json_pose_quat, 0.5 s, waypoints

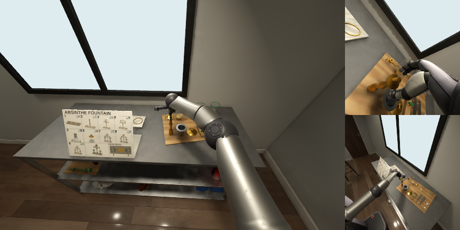R 699 8 200, 0 0 -100, 100 -3 0, 52, tips 12 7 104, 20 72 105, 5 72 105, -8 34 56. Base. Head 0 41. Camera 136 -1 688, 76 0 -66, 0 -100 0
{"arm": {"position": [0.699, 0.008, 0.200], "rotation": [0.000, -0.716, -0.698, 0.000], "gripper": 0.052, "thumb": [0.012, 0.007, 0.104], "index": [0.020, 0.072, 0.105], "middle": [0.005, 0.072, 0.105], "ring": [-0.008, 0.034, 0.056]}, "base": [0.000, 0.000, 0.000], "head": [-0.004, 0.714]}

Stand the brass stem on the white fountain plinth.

{"arm": {"position": [0.699, 0.007, 0.179], "rotation": [0.000, -0.717, -0.697, -0.001], "gripper": 0.051, "thumb": [0.012, 0.010, 0.104], "index": [0.020, 0.070, 0.105], "middle": [0.005, 0.070, 0.105], "ring": [-0.008, 0.034, 0.055]}}
